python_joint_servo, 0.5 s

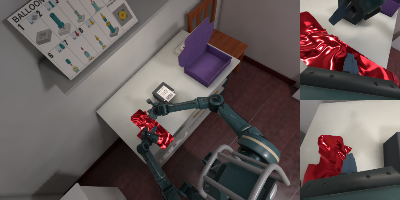R joints 76 22 -81 72 52 -56 40, 677 -75 57, 62 18 -76, 29 -96 1, 0. L joints 33 -2 -15 80 46 -76 133, 576 -16 16, 33 -73 -60, -92 -40 -1, 0. Torso joints 278. Base. Camera 162 118 1247, 43 -19 -88, -71 -67 -20
right.servo_j([1.329, 0.382, -1.422, 1.252, 0.907, -0.979, 0.695])
right.gripper.move(0.000)
left.servo_j([0.578, -0.031, -0.265, 1.399, 0.804, -1.318, 2.321])
left.gripper.move(0.000)
torso.move(0.278)
base.move(0.000, 0.000, 0.000)

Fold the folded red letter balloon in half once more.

right.servo_j([1.335, 0.382, -1.421, 1.254, 0.913, -0.986, 0.692])
left.servo_j([0.582, -0.030, -0.267, 1.402, 0.800, -1.332, 2.331])
torso.move(0.274)
